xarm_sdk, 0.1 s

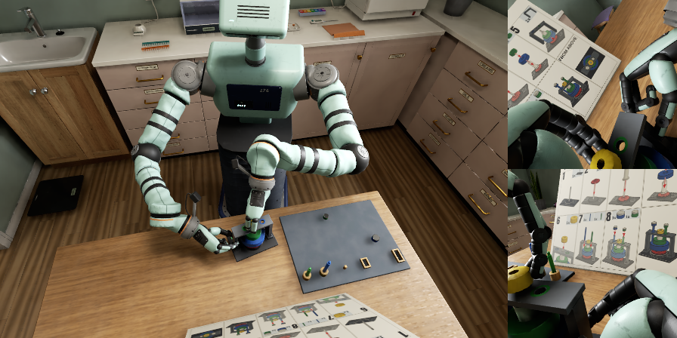R 608 -28 61, -37 73 -57, 89 45 0, 4, tips 14 27 104, 13 51 105, 5 38 53. L 583 24 120, 0 0 -100, -100 9 0, 22, tips 12 -20 105, 20 -55 106, 6 -53 106. Base. Camera 939 42 772, -64 -3 -77, -6 100 1
right.set_servo_cartesian([607.5, -28.4, 61.0, -180.0, -55.2, 116.9])
right.set_gripper_position(47)
right.move_thumb(14.1, 27.3, 103.7)
right.move_index(13.4, 50.9, 104.7)
right.move_middle(5.4, 37.8, 53.1)
left.set_servo_cartesian([583.1, 24.0, 120.3, -179.9, -0.2, -95.2])
left.set_gripper_position(230)
left.move_thumb(12.2, -19.7, 104.6)
left.move_index(20.5, -54.9, 106.2)
left.move_middle(5.6, -53.3, 105.8)
base.move(0.0, 0.0, 0.0)

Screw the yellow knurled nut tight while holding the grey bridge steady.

right.set_servo_cartesian([607.7, -28.5, 55.4, -179.5, -54.9, 116.6])
right.set_gripper_position(0)
right.move_thumb(14.6, 59.3, 86.7)
right.move_index(19.9, 19.5, 86.0)
right.move_middle(5.4, 37.9, 53.1)
left.set_servo_cartesian([583.6, 23.6, 119.2, -180.2, -0.3, -118.0])
left.set_gripper_position(51)
left.move_thumb(13.2, -29.8, 103.1)
left.move_index(19.5, -48.2, 104.7)
left.move_middle(5.6, -50.3, 104.2)
base.move(0.0, -0.2, 0.0)
